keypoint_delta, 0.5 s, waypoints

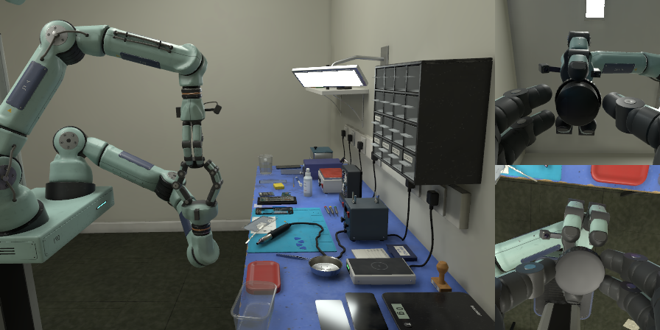R -164 224 1152, 0 100 0, -2 0 -100, 43, tips 0 -33 176, 15 33 178, -15 34 178. L -165 257 1150, 0 -100 0, -99 0 12, 52, tips 0 38 176, 15 -36 178, -15 -36 178. Camera 572, -1 22 98, 100 4 0

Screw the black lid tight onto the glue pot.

R500500500500500486500500514t500524492i500481494m500479494 L500500500516500498483500502t500494500i500510500m500509500
